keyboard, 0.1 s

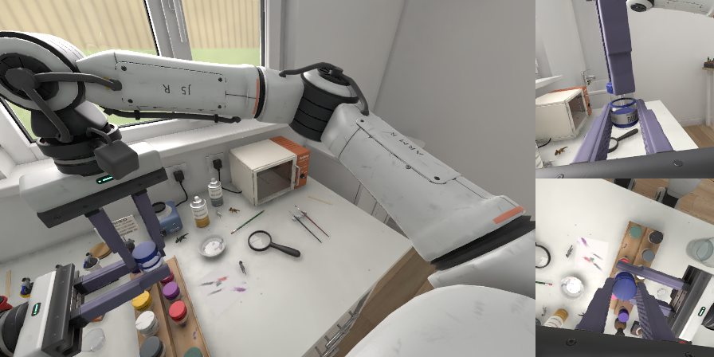R -205 280 207, 0 100 0, -68 0 -73, 35. L -197 328 213, 82 0 57, 57 0 -82, 36. Base. Head -35 34. Camera 580, 0 56 83, 100 0 0

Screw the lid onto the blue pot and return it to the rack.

R> a1 s1 x10 L> x35
